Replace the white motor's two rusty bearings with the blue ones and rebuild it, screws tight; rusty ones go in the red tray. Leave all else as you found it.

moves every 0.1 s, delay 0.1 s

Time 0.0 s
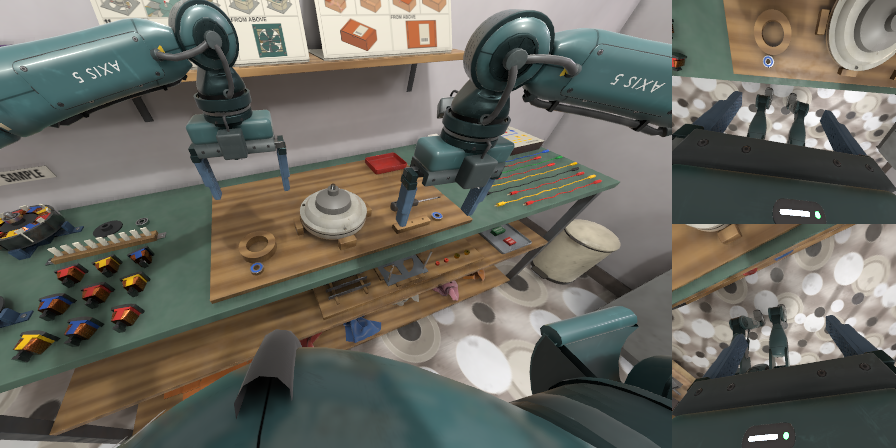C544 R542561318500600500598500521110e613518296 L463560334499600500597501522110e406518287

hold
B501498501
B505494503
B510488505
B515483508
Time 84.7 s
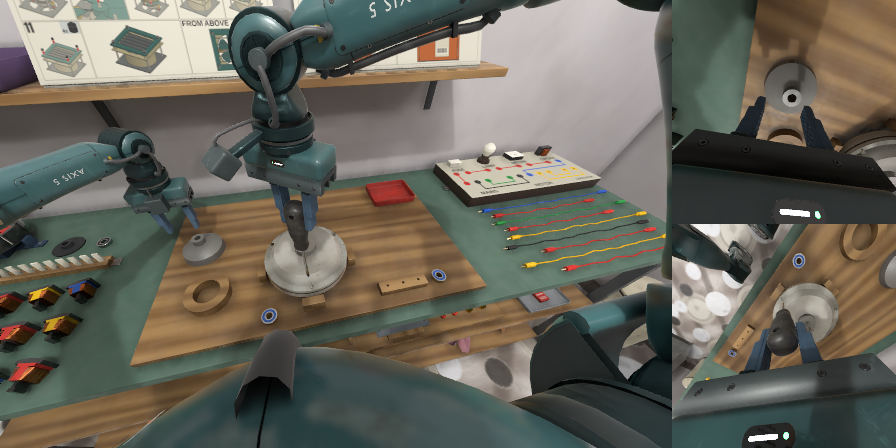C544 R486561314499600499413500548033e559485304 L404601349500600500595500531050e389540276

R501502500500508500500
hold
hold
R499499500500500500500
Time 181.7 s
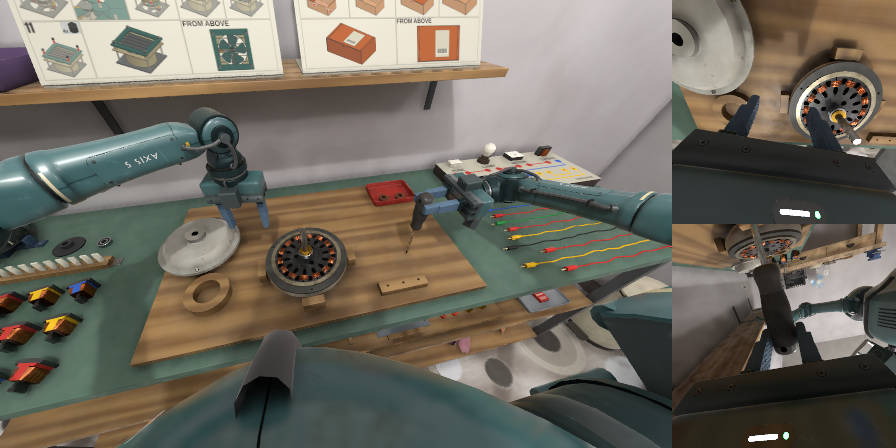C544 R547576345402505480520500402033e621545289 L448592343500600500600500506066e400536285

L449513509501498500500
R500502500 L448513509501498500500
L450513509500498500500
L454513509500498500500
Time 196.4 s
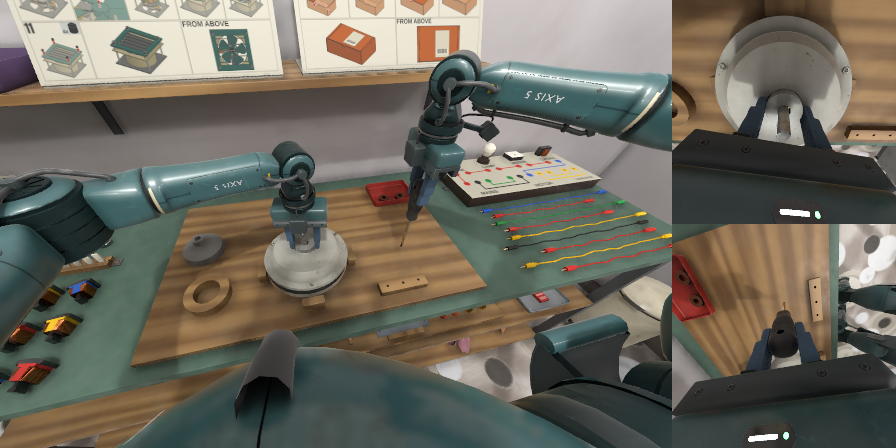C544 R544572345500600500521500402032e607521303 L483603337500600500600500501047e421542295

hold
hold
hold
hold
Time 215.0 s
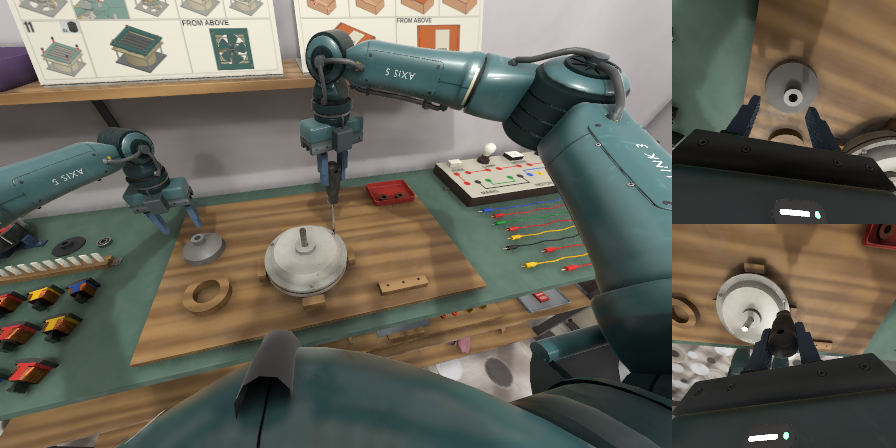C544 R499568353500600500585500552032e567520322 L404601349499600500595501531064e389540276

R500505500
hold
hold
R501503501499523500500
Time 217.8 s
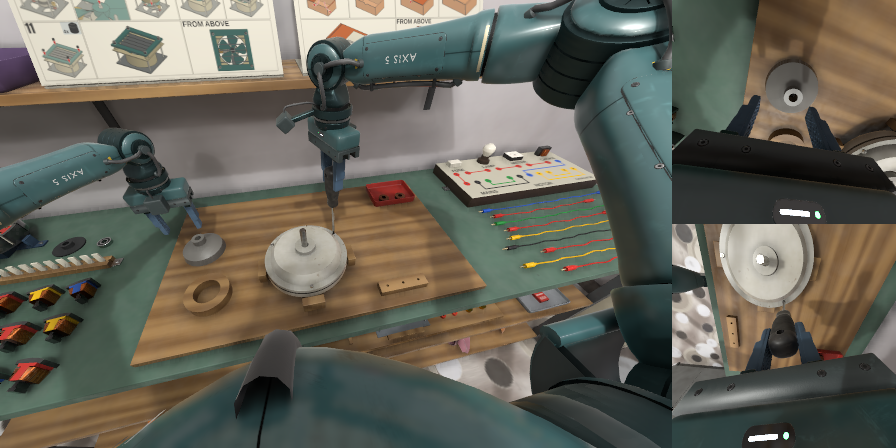C544 R499569353499600500447500585032e565505317 L404601349499600500595501531064e389540276

hold
R500501500
R500496500
R500492500500496500500
R500492500500476500500
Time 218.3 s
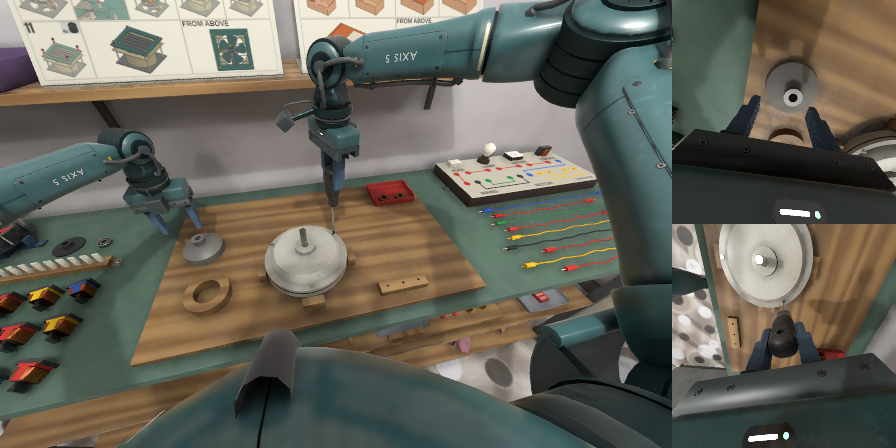C544 R499568353499600500447500585032e565505317 L404601349499600500595501531064e389540276

R500496500500455500500
R501500500500445500500
R501500500500443500500e503507502
R501500499500443500500
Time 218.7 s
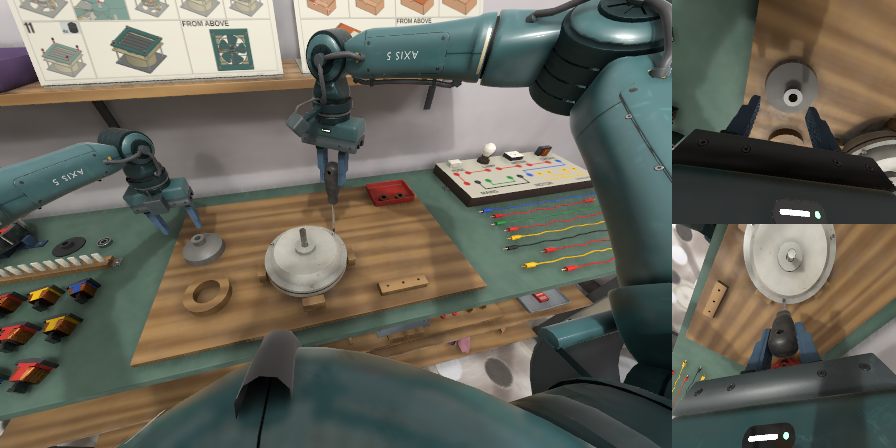C544 R499567353499600499406500535032e566507318 L404601349499600500595501531064e389540276

R500499500500443501500
R501500500500443501500
R501500500500443500500
R500500500500443500500e500505502
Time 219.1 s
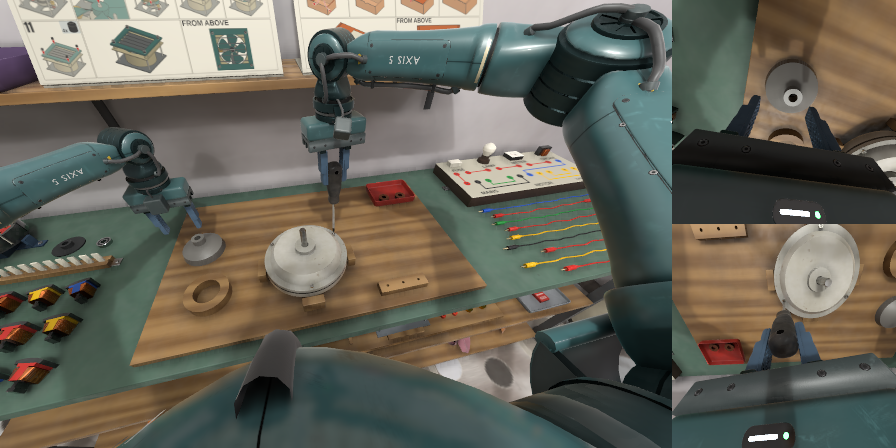C544 R499566353499600499412499452032e567510319 L404601349499600500595501531064e389540276

R500500501500442500500
R500500501500442500500
R500500500500443500500
R500500500500443501500
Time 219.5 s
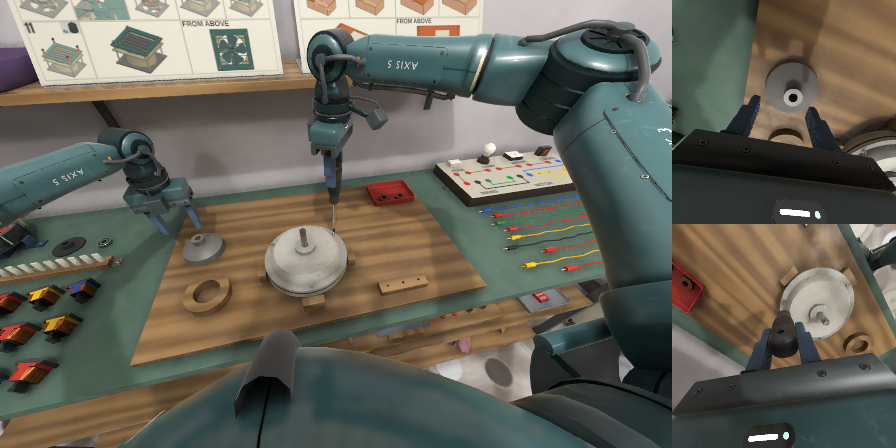C544 R500567353500600499479499402032e567514320 L404601349499600500595501531064e389540276

R500499501500443501500
R500500501500443500500e500504501
R500500501500442500500
R499500500500443500500
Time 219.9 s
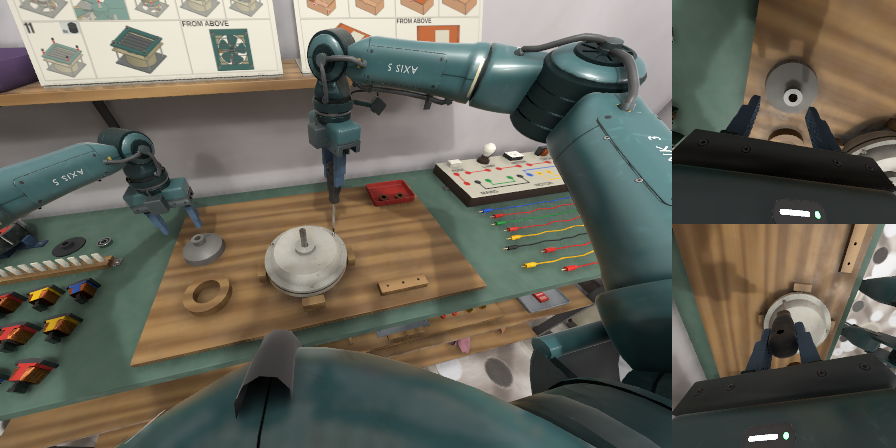C544 R499567353500600499560500420032e568516321 L404601349499600500595501531064e389540276

R499500500500443500500
R499500500500443500500
R499499500500443500500
R500500500500442500500e501502500
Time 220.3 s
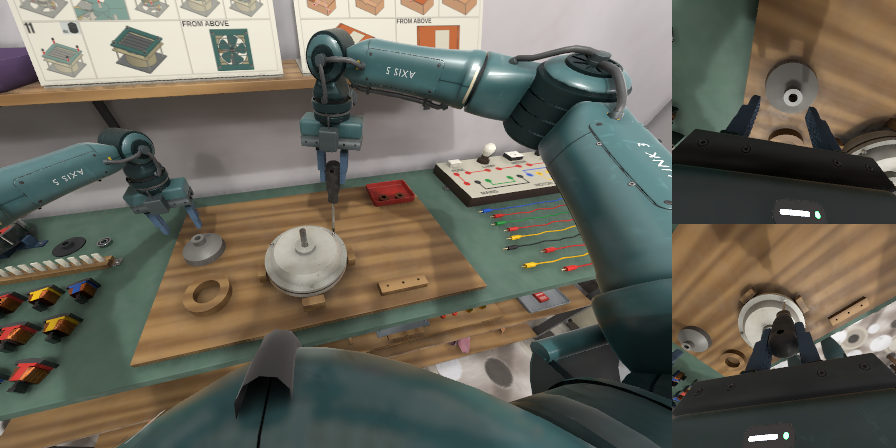C544 R499567353500600499600500492032e567519321 L404601349499600500595501531064e389540276

R500501500500446500500
R500505499500466500500
R499509499500491500500
R500507500500522500500
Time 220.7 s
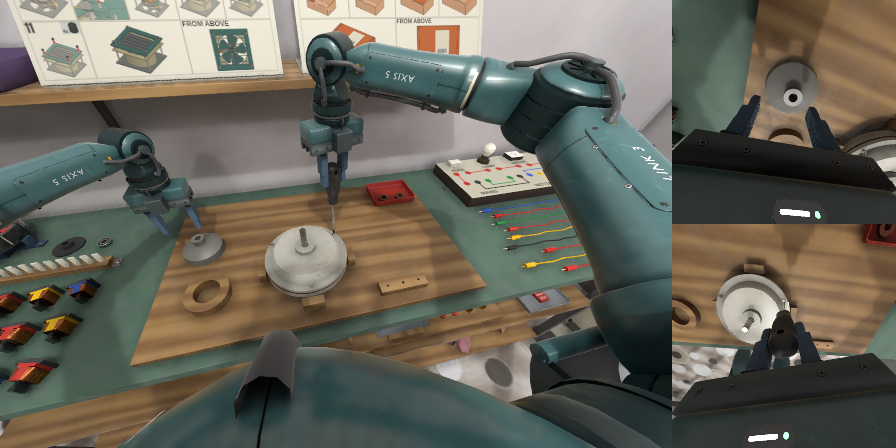C544 R499568353500600500586501551032e567521322 L404601349499600500595501531064e389540276

R501503501500545500500
R501502501500556500500
R501502500500558500500
R501502500500558500500e501493498
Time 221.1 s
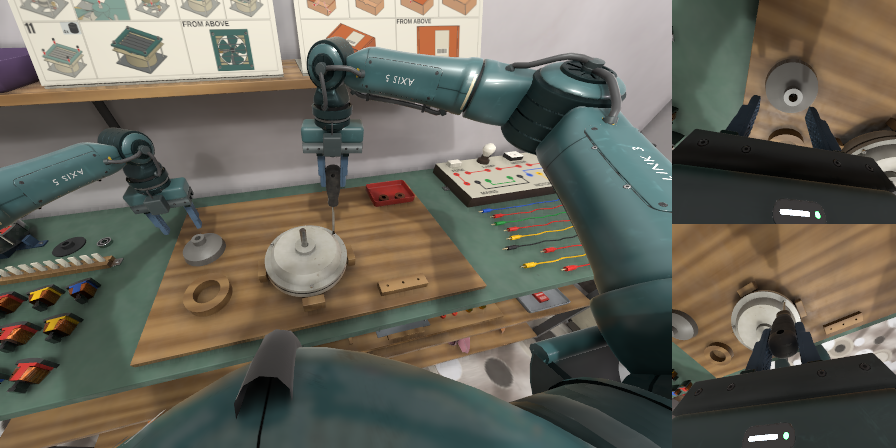C544 R499569353500600499599500488032e568521322 L404601349499600500595501531064e389540276

R501502500500557500500
R501502500500558500500
R501502500500558499500
R500502500499557499500
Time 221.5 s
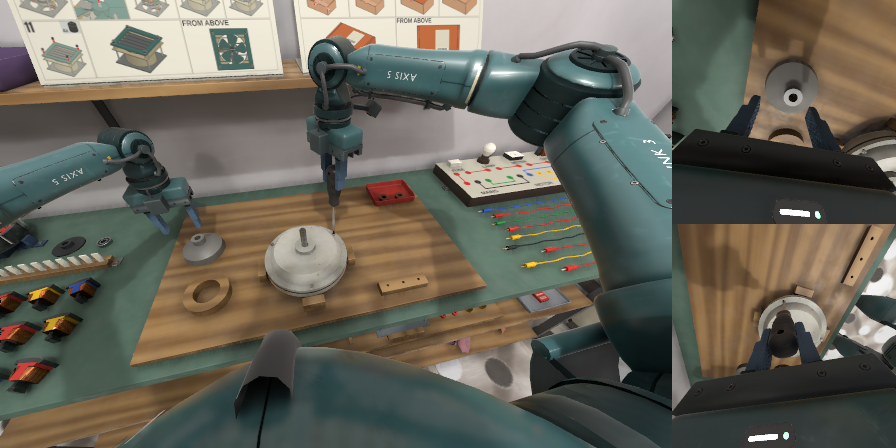C544 R499569353499600500557500418032e568518321 L404601349499600500595501531064e389540276

R500502499500558500500e501493498
R500502499500558500500
R500502499500558500500
R500502500499558500500
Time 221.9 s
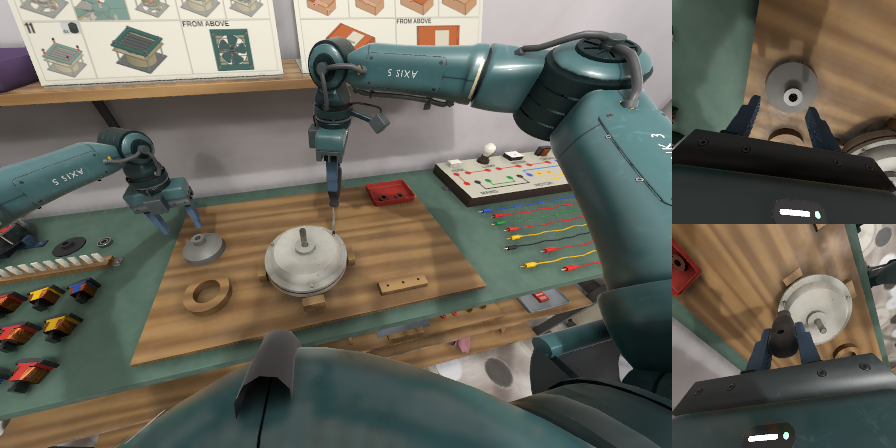C544 R499569353499600499474499403032e568516321 L404601349499600500595501531064e389540276

R500502499499557500500e499492498
R499502499500557500500
R499502499500557499500
R499502500499558499500
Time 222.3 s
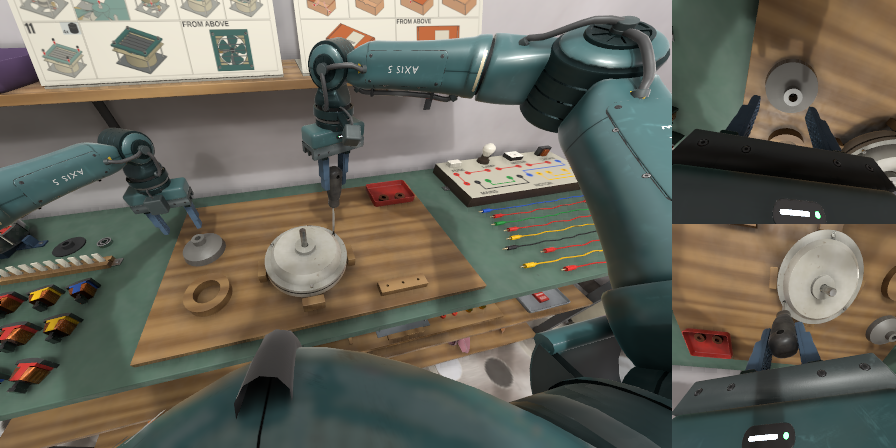C544 R499569353499600500410499455032e568513320 L404601349499600500595501531064e389540276

R499502500499558500500
R499502500500557500500
R499502500500558500500e497489496
R499502500500558500500
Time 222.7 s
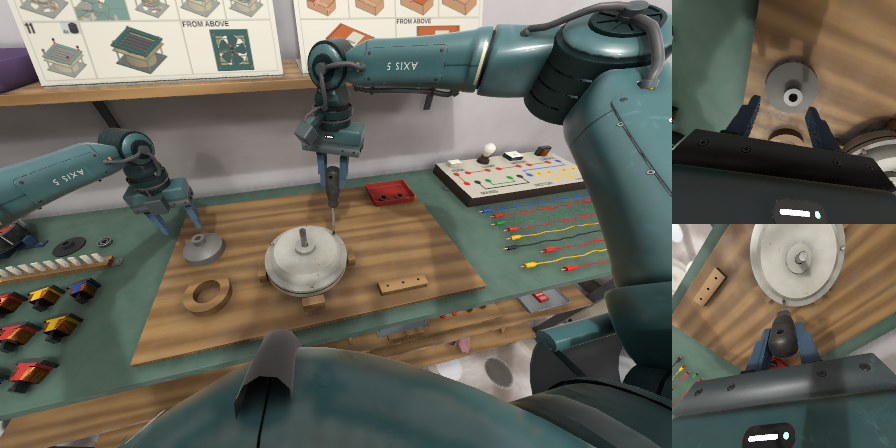C544 R499569353499600499408499538032e567510319 L404601349499600500595501531064e389540276

R499502500500554500500
R499502500500534500500
R499502500500512500500
hold
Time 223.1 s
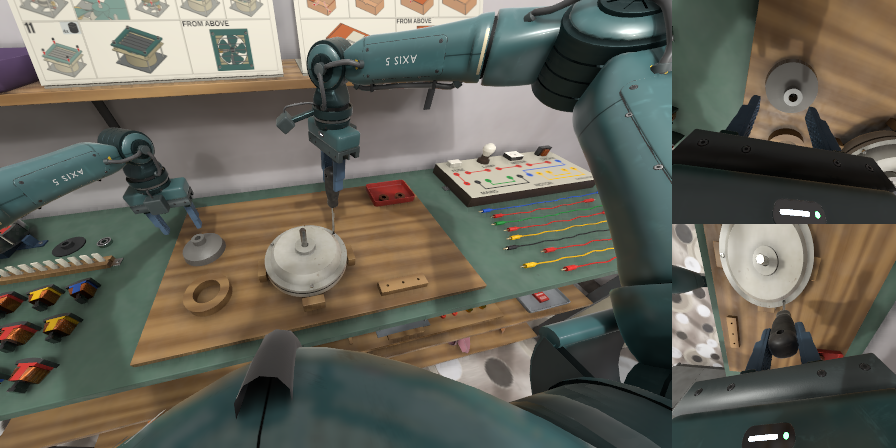C544 R499569353499600500447500585032e566506317 L404601349499600500595501531064e389540276

R500502500499500500500
hold
R500502500
R500501500
R500496500
